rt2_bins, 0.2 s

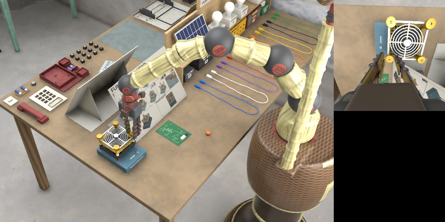R 625 381 938, 0 0 -100, 100 7 0, 32. Base. Camera -287 1284 2323, 44 -56 -70, -79 -62 0

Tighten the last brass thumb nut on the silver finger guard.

0 128 128 128 128 128 213 192 128 128 128
